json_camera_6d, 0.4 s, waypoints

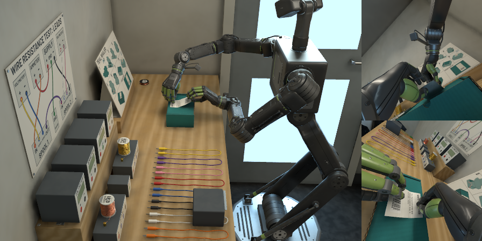R -39 -103 2001, -5 90 44, -46 37 -81, 0, tips 14 45 123, 21 51 126, 5 48 124, -13 50 122, -27 53 109. L 47 -117 1978, -95 26 19, 32 82 48, 16, tips 16 -32 124, 21 -63 126, 4 -63 125, -12 -60 121, -28 -62 109. Base. Camera 1051, 0 -85 -53
{"right": {"position": [-0.039, -0.103, 2.001], "rotation": [0.887, 0.243, -0.393, -0.459, 0.368, -0.809], "gripper": 0.000, "thumb": [0.014, 0.045, 0.123], "index": [0.021, 0.051, 0.126], "middle": [0.005, 0.048, 0.124], "ring": [-0.013, 0.050, 0.122], "little": [-0.027, 0.053, 0.109]}, "left": {"position": [0.047, -0.117, 1.978], "rotation": [0.029, -0.512, 0.859, 0.317, 0.819, 0.478], "gripper": 0.016, "thumb": [0.016, -0.032, 0.124], "index": [0.021, -0.063, 0.126], "middle": [0.004, -0.063, 0.125], "ring": [-0.012, -0.060, 0.121], "little": [-0.028, -0.062, 0.109]}, "base": [0.000, 0.000, 0.000]}

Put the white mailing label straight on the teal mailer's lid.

{"right": {"position": [-0.038, -0.096, 2.006], "rotation": [0.888, 0.239, -0.393, -0.458, 0.378, -0.805], "gripper": 0.000, "thumb": [0.019, 0.071, 0.110], "index": [0.020, 0.033, 0.118], "middle": [0.005, 0.042, 0.121], "ring": [-0.013, 0.051, 0.122], "little": [-0.027, 0.054, 0.109]}, "left": {"position": [0.055, -0.116, 1.978], "rotation": [0.028, -0.511, 0.859, 0.319, 0.819, 0.477], "gripper": 0.033, "thumb": [0.015, -0.019, 0.124], "index": [0.021, -0.067, 0.126], "middle": [0.004, -0.067, 0.126], "ring": [-0.012, -0.067, 0.121], "little": [-0.027, -0.070, 0.109]}, "base": [0.000, 0.000, 0.000]}
